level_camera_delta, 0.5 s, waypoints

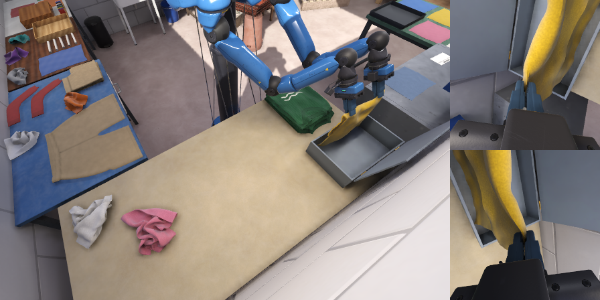R 498 684 588, 31 83 -47, 45 -57 -69, 7. L 652 684 686, 31 82 -47, -45 57 69, 6. Base. Camera 1792, -5 85 52, 100 6 0

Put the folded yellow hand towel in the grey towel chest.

R561630405506500504501 L561630405506500505501 B500500500
